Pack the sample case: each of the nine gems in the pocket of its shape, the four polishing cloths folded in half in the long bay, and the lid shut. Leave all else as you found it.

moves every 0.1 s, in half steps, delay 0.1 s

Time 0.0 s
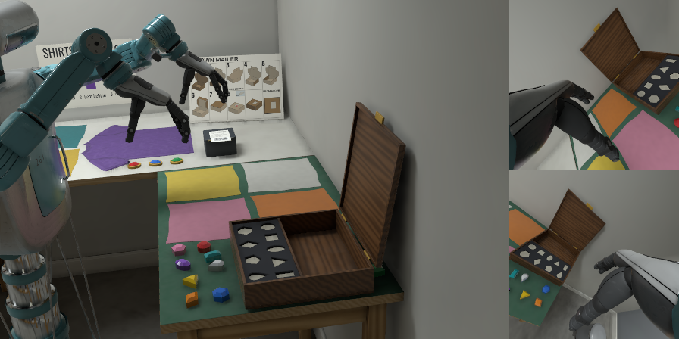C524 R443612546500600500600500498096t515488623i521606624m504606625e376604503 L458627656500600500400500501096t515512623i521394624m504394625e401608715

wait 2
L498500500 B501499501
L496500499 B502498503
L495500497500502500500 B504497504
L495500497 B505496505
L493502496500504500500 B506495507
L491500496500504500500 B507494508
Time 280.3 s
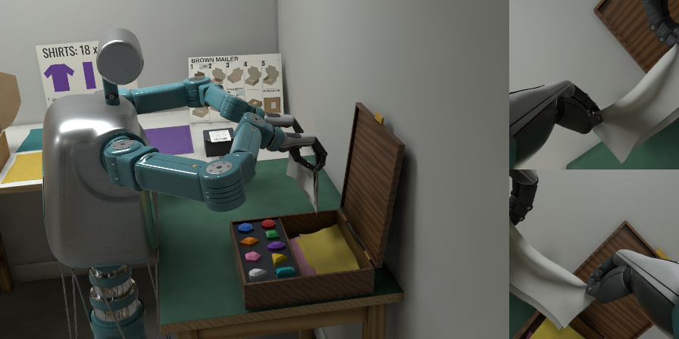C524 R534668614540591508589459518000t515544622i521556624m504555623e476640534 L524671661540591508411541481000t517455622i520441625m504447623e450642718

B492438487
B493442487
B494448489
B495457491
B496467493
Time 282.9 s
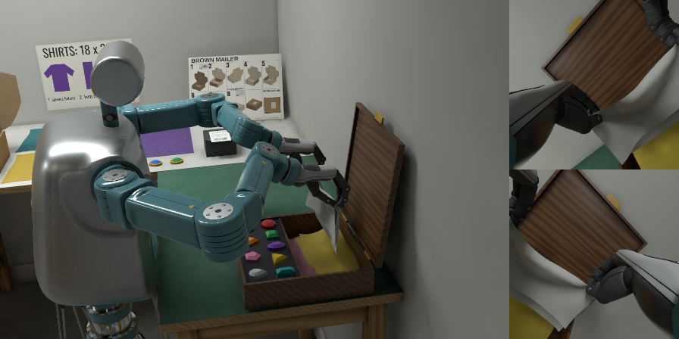C524 R541669570541591506590458514000t515544622i521556624m504555623e478641493 L534672617541591506410542486000t517455622i520441625m504447623e462642678

R533522499502500492500 L533524499502502492500
R535526500502500490500 L537526500502502490500
R534528502502500490500 L534528502502500490500
R530530503502500492500 L530530503500500490500
R524530503502500492500 L524528501500500490500
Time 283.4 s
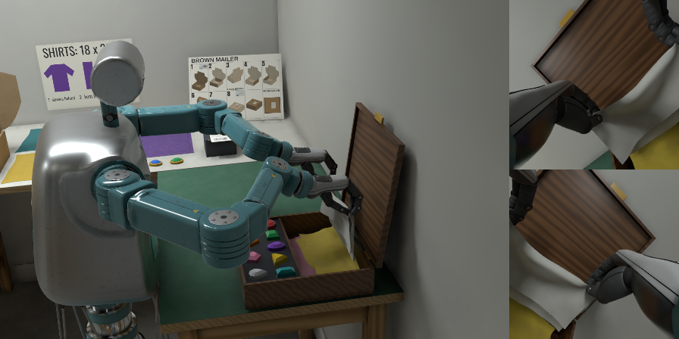C524 R550675570547588507587452513000t515544622i521556624m504555623e479645494 L542678617548588508413548487000t517455621i520441625m504447623e462647675

R518530502499500494500 L520530503502500492500
R512530503 L514530503e499512496
R506530501 L508530502
R498528500502500502500 L502528500499500504500
R494528499501500506500 L494528499498500508500
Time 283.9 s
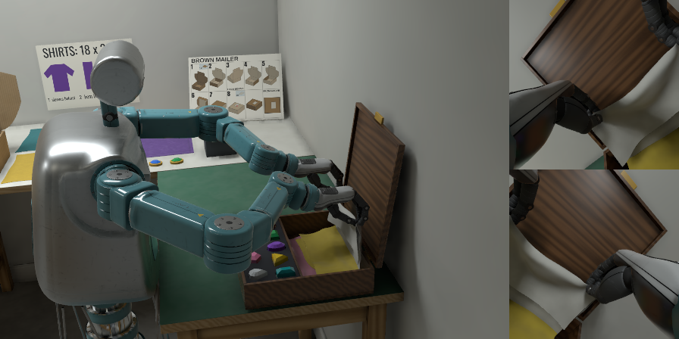C524 R553683571550586507585449513000t515544622i521556624m504555623e480649496 L547686618551585508415552487000t517455621i520441625m504447623e462651673

R488528497498500510500 L490526498498500510500
R484526498497500512500 L486524499498500510500
R480524497497500514500e499492496 L482522498498500510500
R478524497499500514500 L478520497497500512500
R476520497499500512500 L476520497497500512500
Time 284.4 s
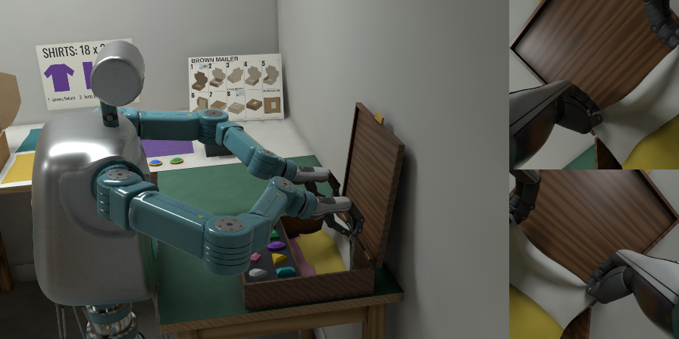C524 R549690570541591506590458514000t515544622i521556624m504555623e479650496 L543693617544590506411544486000t517455622i520441625m504447623e462654674

R475522494497500512500 L476520497500500510500
R475522494497500514500 L476520497500500510500e499500504
R474522496497500514500 L476522497498500510500e499500504
R474522496499500514500 L476520497498500510500
R472524496499500514500 L475522494498500510500
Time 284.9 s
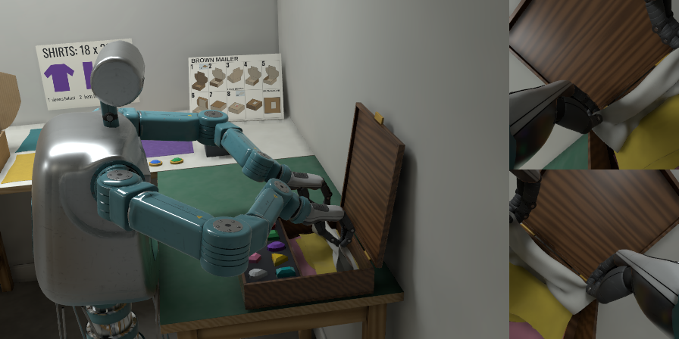C524 R542696569531595505594469514000t516544622i521556624m504555623e478650494 L536698616535593505408536486000t517455622i520441625m504447623e461655675

R474524496496500516500 L475522494500500510500
R476524497496500516500 L476522497500500510500
R478524497499500514500 L478520497498500510500
R476524497499500514500 L478520497498500510500
R478522497497500514500 L479520495498500510500
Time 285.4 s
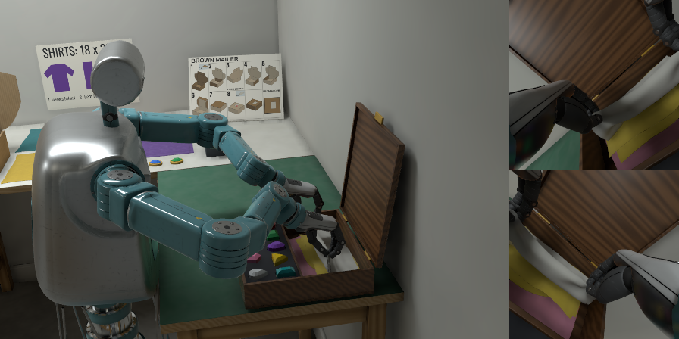C524 R535703568518598503597482515000t516544622i521556625m504555623e478651494 L530704615527596504405527485000t517455622i520441625m504447623e461658676

R481520496497500512500 L480518497500500510500
R482520496497500512500 L482516498500500508500
R482518496497500512500 L482514498498500508500
R484516498499500512500i500489496 L482514498498500508500
R486512499500500510500 L484512498499500506500
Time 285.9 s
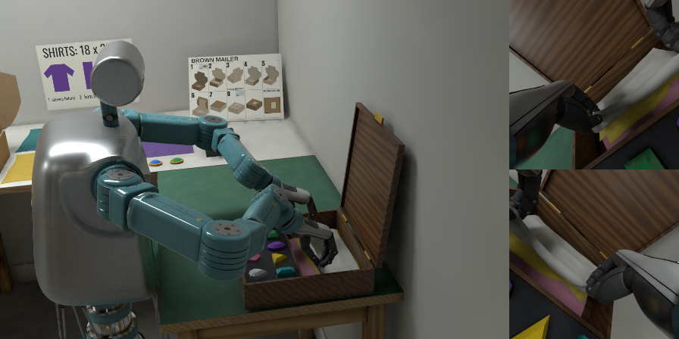C524 R529708567507600501599493515000t516544622i521556625m504555623e478651494 L524708614519598503403519485000t517455622i520441625m504447623e460660676

R488510497498500508500 L486508497499500506500
R488508497498500508500 L490506498
R492506500t502512495 L492504498
R496502501499500504500 L494504499500500502500
hold
